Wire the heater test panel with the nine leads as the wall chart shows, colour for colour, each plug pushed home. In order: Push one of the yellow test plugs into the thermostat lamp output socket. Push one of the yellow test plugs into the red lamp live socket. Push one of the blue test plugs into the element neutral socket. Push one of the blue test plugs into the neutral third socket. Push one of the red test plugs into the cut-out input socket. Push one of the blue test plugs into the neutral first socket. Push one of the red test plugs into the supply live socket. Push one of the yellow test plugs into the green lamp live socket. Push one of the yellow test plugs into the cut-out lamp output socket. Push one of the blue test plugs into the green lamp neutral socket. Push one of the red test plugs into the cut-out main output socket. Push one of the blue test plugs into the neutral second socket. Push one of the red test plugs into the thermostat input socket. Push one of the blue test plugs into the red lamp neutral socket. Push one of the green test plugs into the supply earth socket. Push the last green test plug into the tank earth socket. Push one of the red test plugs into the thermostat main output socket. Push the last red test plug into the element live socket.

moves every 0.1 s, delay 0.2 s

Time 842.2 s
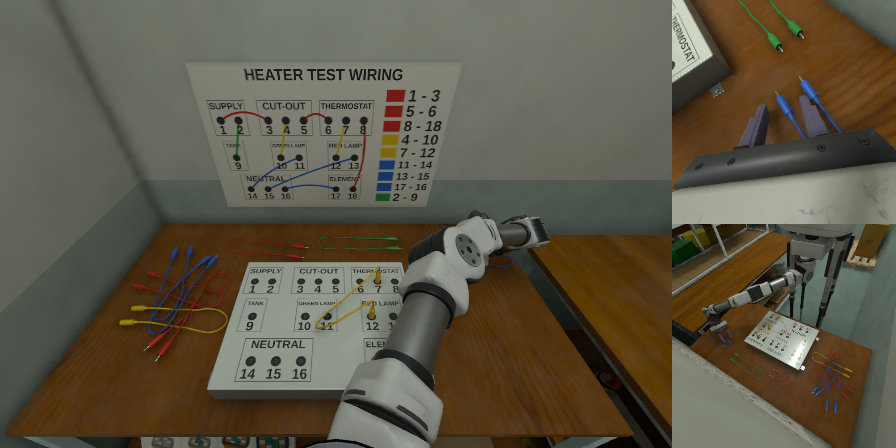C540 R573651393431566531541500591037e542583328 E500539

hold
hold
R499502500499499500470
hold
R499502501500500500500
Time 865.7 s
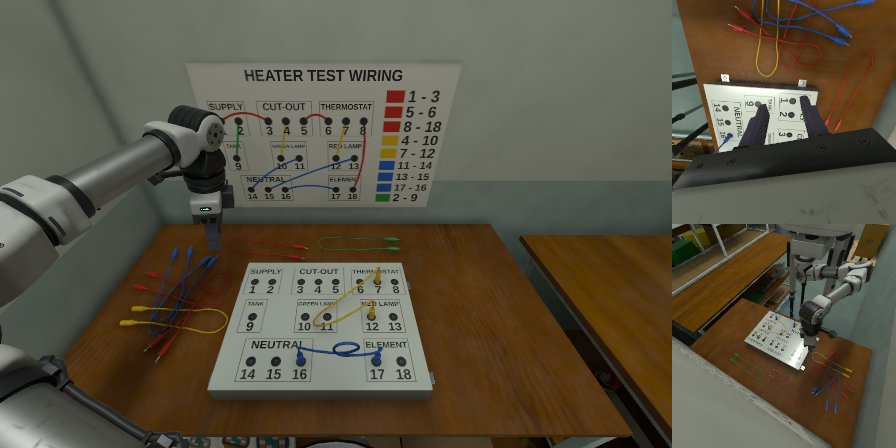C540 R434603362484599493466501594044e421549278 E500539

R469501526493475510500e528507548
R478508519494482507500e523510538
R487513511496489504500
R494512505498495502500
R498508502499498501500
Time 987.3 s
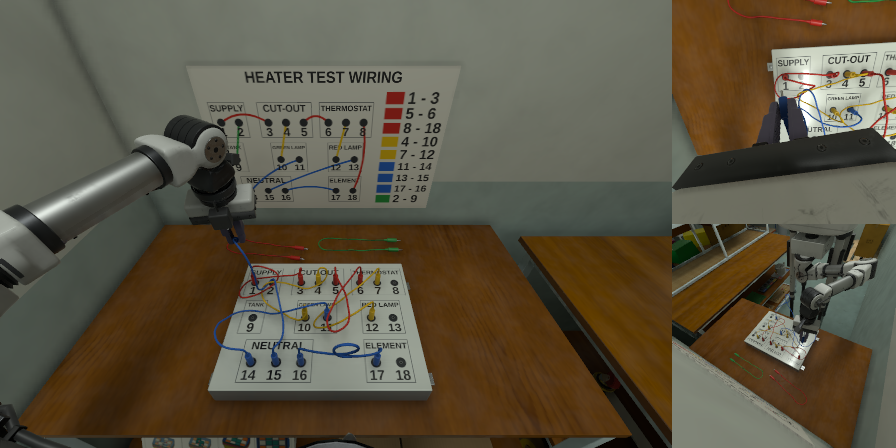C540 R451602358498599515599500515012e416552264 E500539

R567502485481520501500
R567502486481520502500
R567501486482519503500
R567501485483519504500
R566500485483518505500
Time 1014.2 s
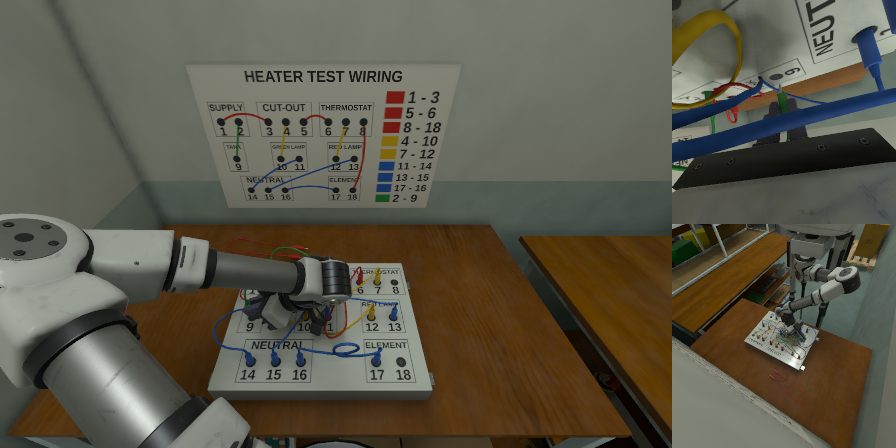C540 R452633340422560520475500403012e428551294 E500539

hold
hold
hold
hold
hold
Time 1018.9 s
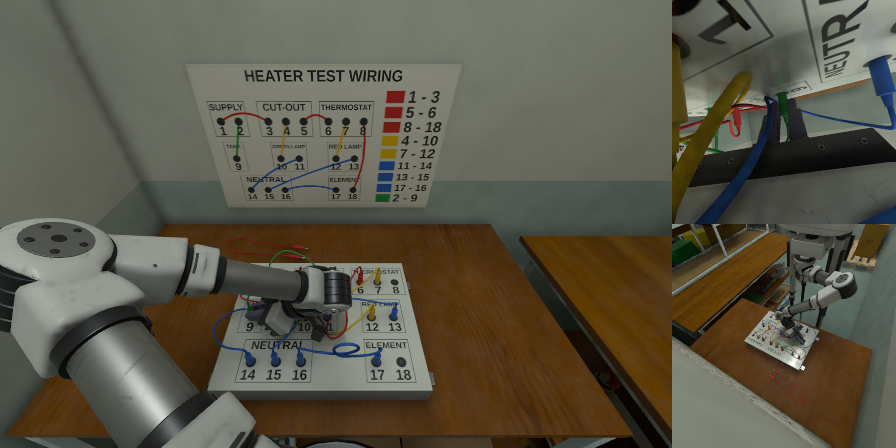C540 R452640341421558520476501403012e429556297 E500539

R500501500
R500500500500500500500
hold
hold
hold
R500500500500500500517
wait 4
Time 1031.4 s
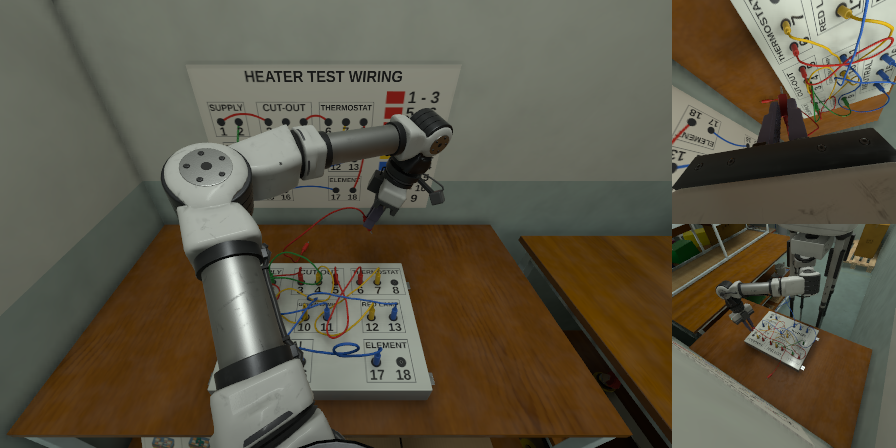C540 R520604373458590508478499402011e466547324 E500539

R521550489504501517500
R508553496503501512500e537518511
R502548499502501508500e527514507
R500534500501500504500
R500522500
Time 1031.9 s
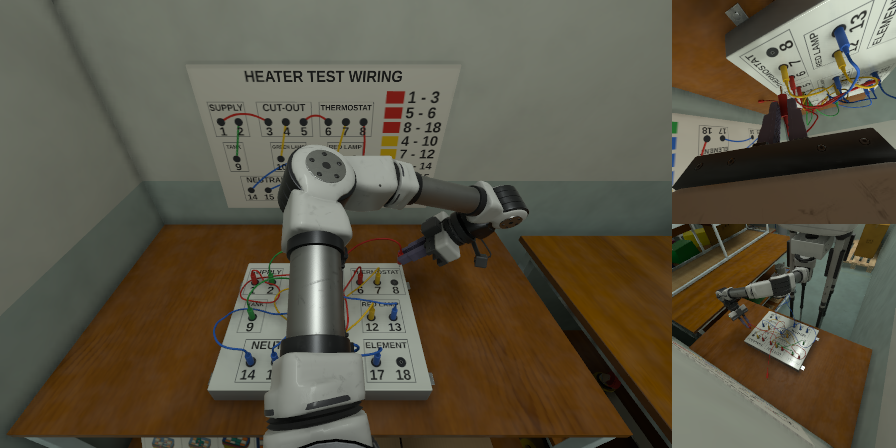C540 R537624365431571516476499403011e494553333 E500539

R500510500
hold
hold
hold
R500500501
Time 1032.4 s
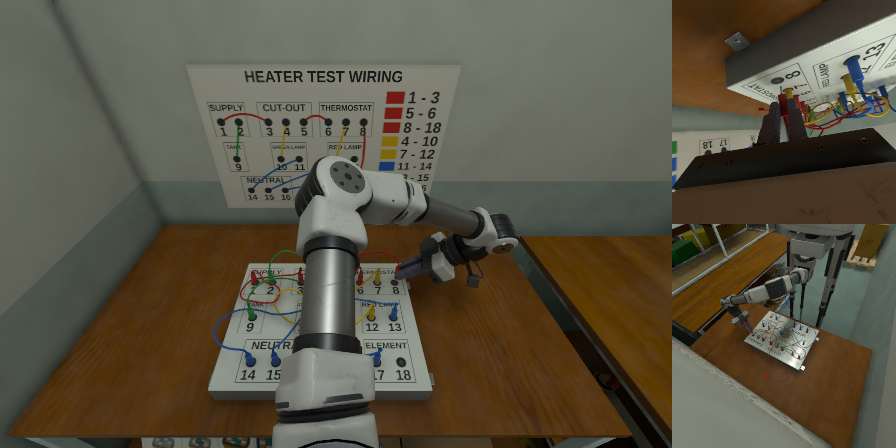C540 R537634365429568517476499403011e499557335 E500539

R499501502502500500500
R498502503503500500500
R498503502
R499504501
R500505500
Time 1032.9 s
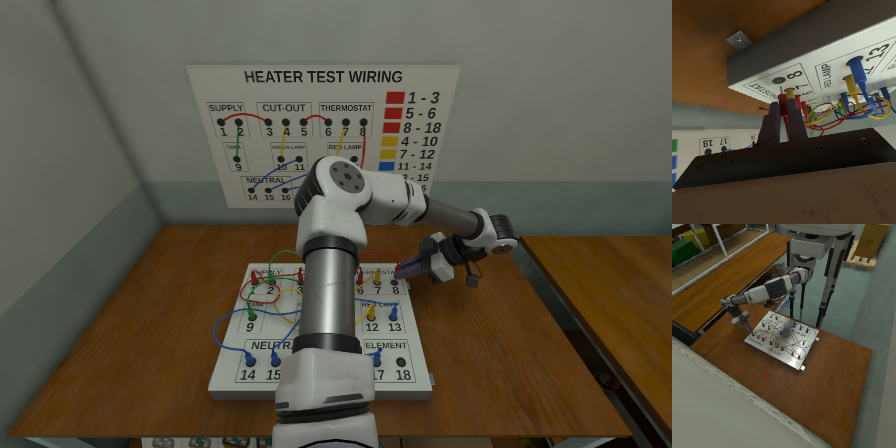C540 R537635366429568518476501403011e498557335 E500539

R500506500
R500506500
R500506500
R500505500
R500506500
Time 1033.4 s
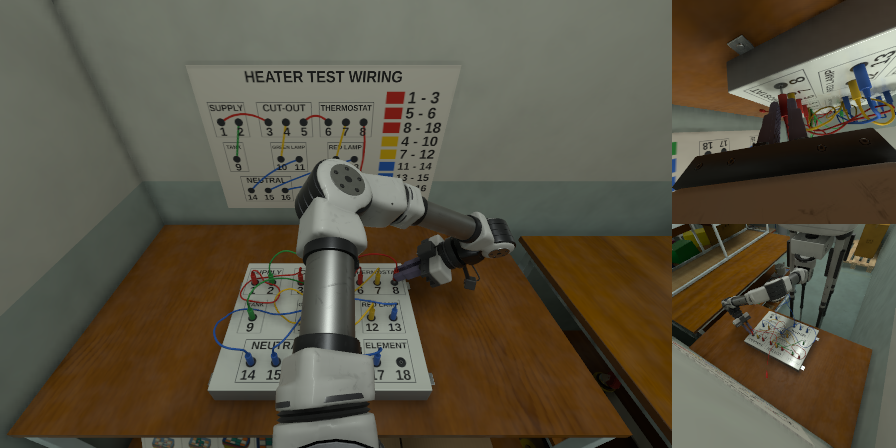C540 R536637366429568518476501403011e499559335 E500539

R500507500
R500508501
R500508501
R500509501
R500510501
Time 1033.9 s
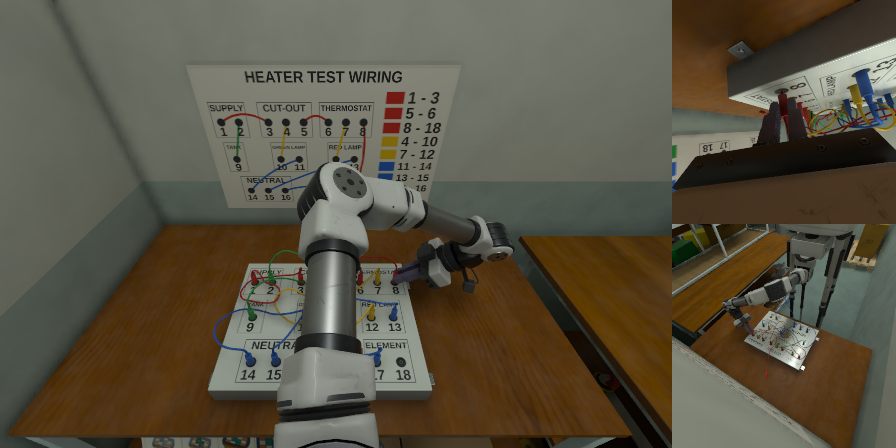C540 R536639366428567518476501403011e499560336 E500539

R500512501
R500510500
R500512501
hold
R500502501500500500500
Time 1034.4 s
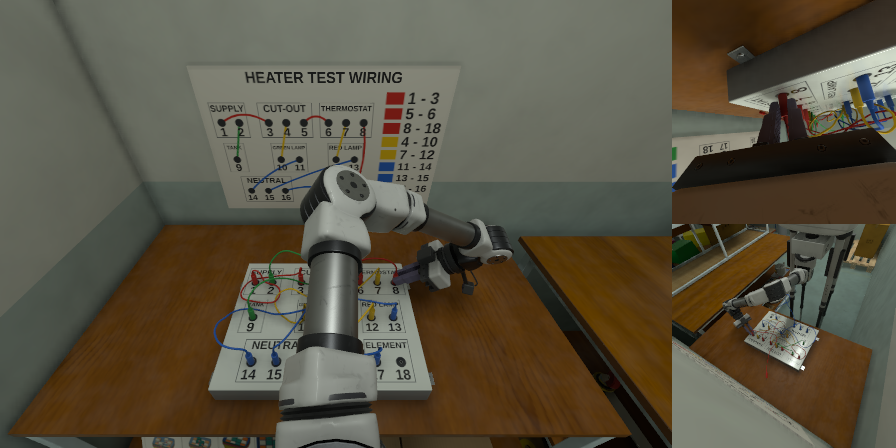C540 R537641366427566519476502403011e500562336 E500539

R500502501499500498500
hold
hold
hold
hold
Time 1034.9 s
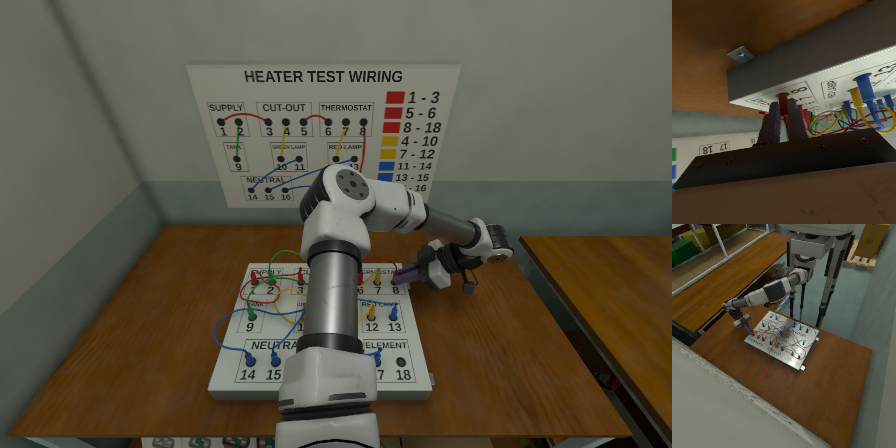C540 R537640366428566518476501403011e500561336 E500539

hold
R500500500500500500500
hold
hold
hold
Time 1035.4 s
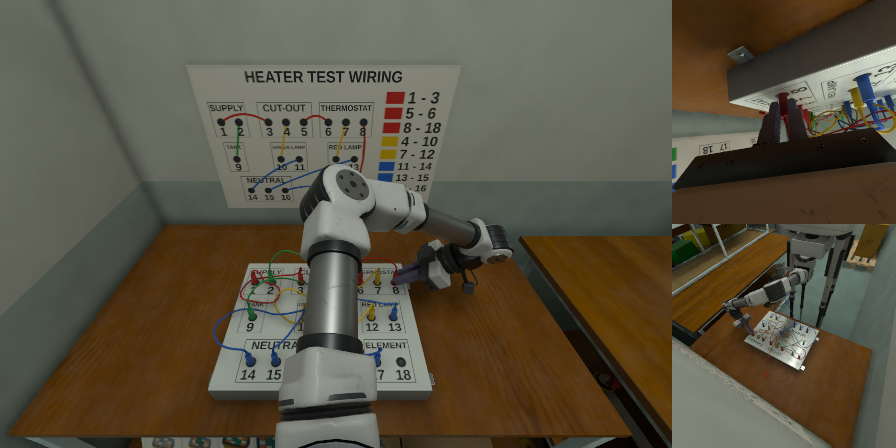C540 R537640366427566518476501403011e500561336 E500539

R500500500500500500518
hold
hold
hold
hold
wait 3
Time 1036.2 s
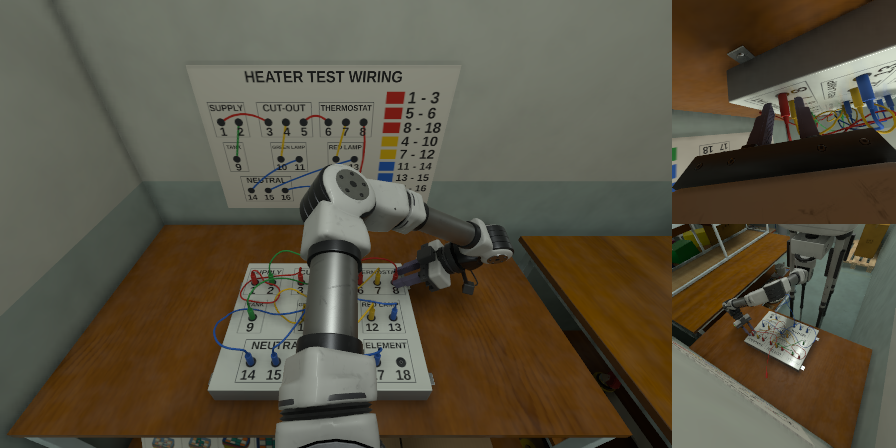C540 R536640366427566518476501403029e500561336 E500539

hold
hold
R509492498499500498500
R518480496
R521463495499499496500
R516452496498498493500
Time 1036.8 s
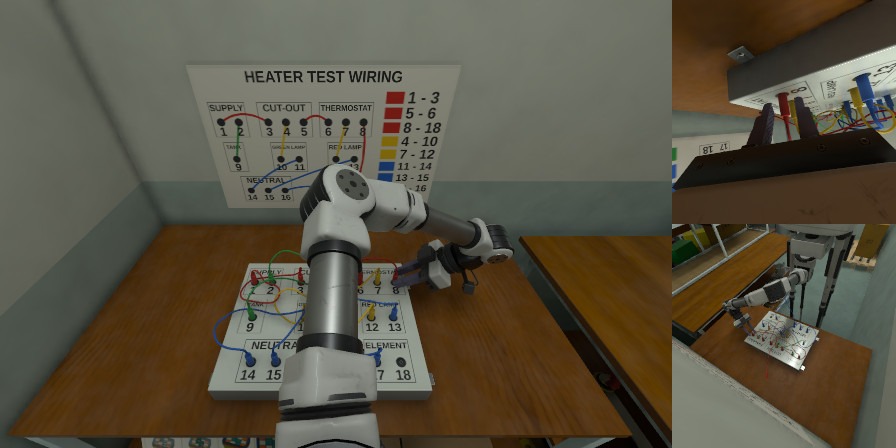C540 R538639365428567518476501403029e500560335 E500539

R501445502497496487500
R485446510496494483515
R466461520496493480500
R453479528497492478500
R445492532498492477500
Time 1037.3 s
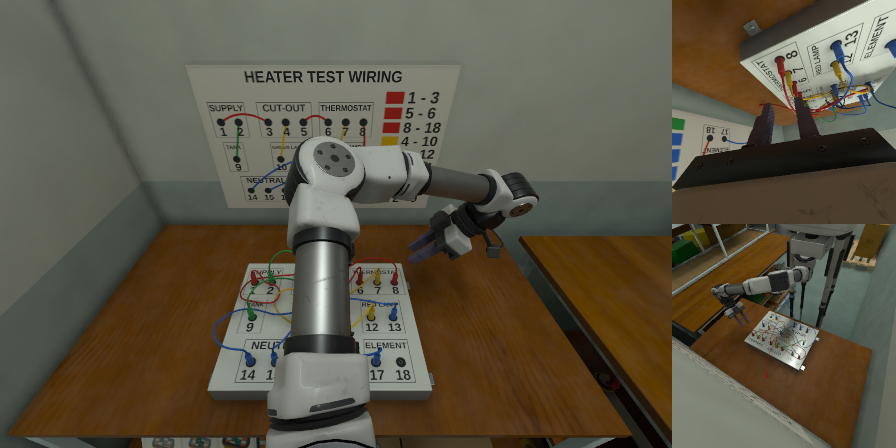C540 R541616366440579511482500402029e493548331 E500539

R443497533498492476500
R443499534499492476500
R444499534500491476500
R444499534500491475500
R443498533501492475500
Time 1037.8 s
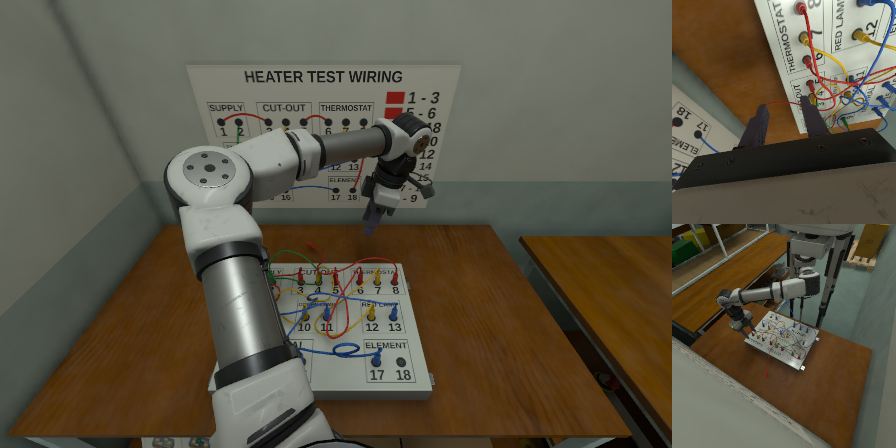C540 R515610382476597501496501400044e460550322 E500539

R443498533502492475500
R443499533503492476500
R444505534504492477500
R447512532504492478500
R458526525504492480500
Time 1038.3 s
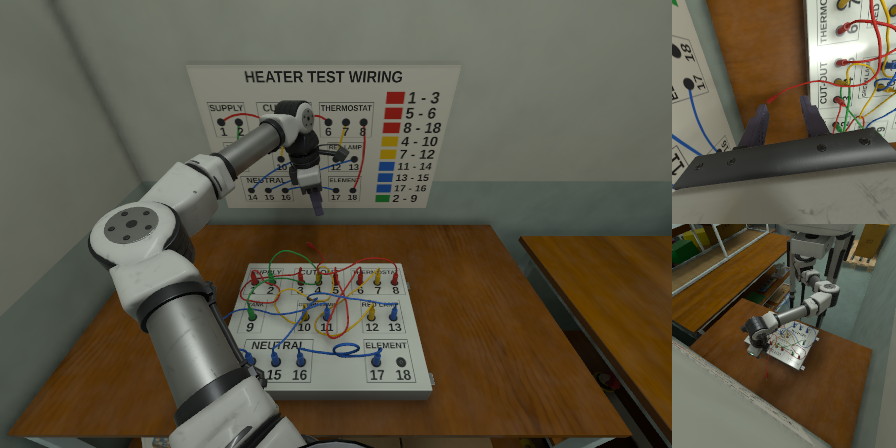C540 R485609399521598503512500401044e441564314 E500539

R471537517504493483500
R486541509504495487500
R495537504503496490500
R499530501502497493500
R500523500501498495500
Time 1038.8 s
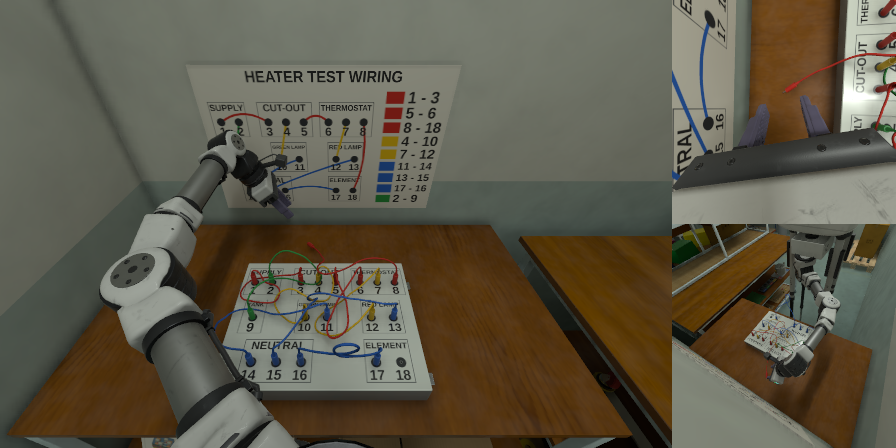C540 R467623410551585513524500403044e436582312 E500539

R500514500
R500508500
hold
hold
hold
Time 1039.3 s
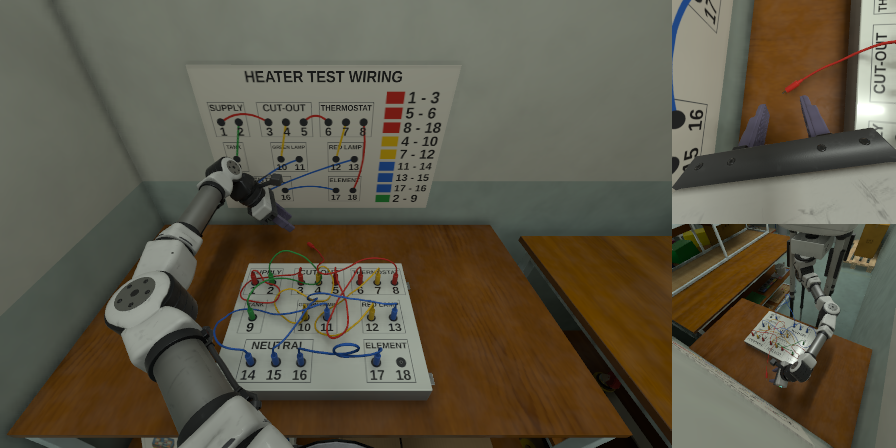C540 R467634410557581516527500404044e434590310 E500539

R500486500500489498500
R500473501499478497500
R500466500500473497500
R504468499501472497500
R509473498502472497500
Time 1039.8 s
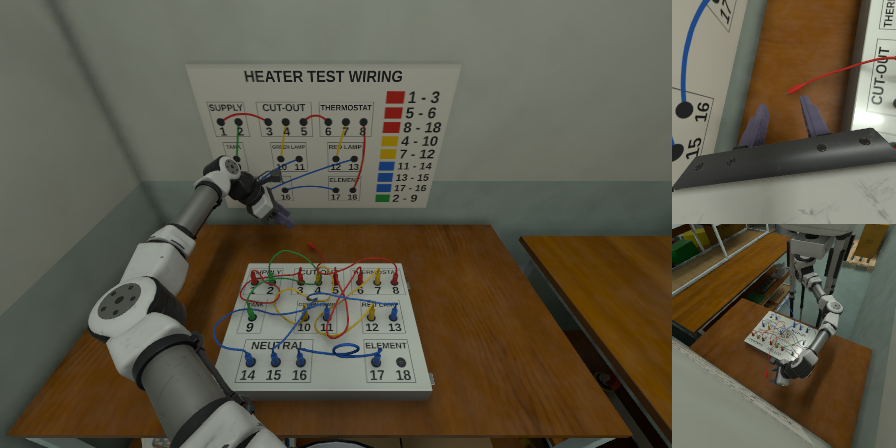C540 R467629410555580524541499409044e430589305 E500539

R514477497502472497500
R519483495502472498500
R522490494502472498500
R524498493502472498500
R523505493502472498500
